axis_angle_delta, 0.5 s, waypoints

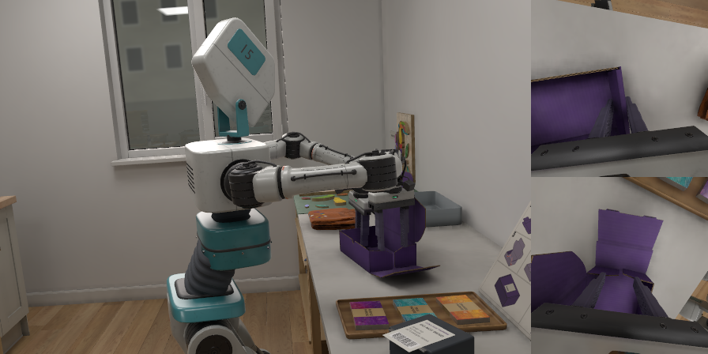R 505 -115 80, 1 0 -100, -100 1 -1, 65. L 510 107 28, 0 12 -99, 3 99 12, 28. Base. Camera -211 -1413 559, 25 95 -17, 96 -26 -7

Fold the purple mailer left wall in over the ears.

right position: 0.1 -0.1 -0.9; rotation: -0.22 0.97 -0.05 0.6; gripper: 6.6
left position: 0.1 0.1 -0.4; rotation: 0.71 0.71 -0.01 0.5; gripper: 1.2
base: 0.0 0.0 0.0
